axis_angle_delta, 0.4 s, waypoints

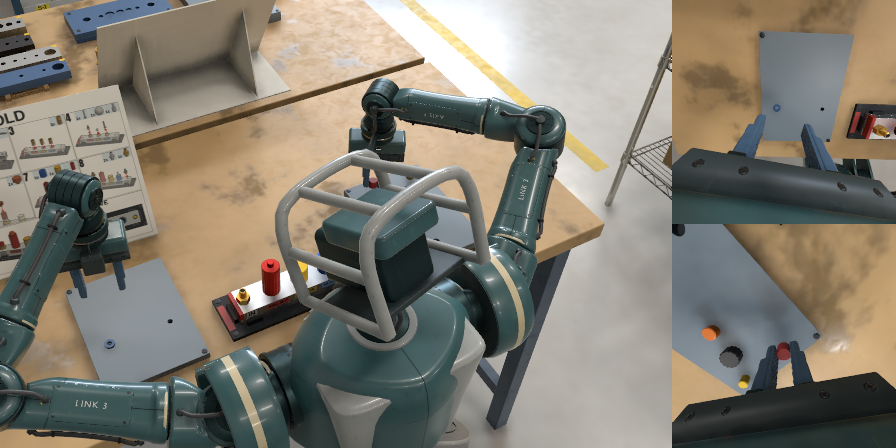R 480 -273 51, 0 0 -100, 51 86 0, 18. L 378 314 146, 1 0 -100, -19 -98 0, 50. Base. Camera -505 400 1138, 60 -36 -72, -48 -87 3

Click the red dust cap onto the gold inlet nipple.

right position: -5.2 12.0 7.7; rotation: -0.01 0.02 1.00 10.3; gripper: 0.0
left position: 0.0 0.0 0.0
base: 0.0 0.0 0.0
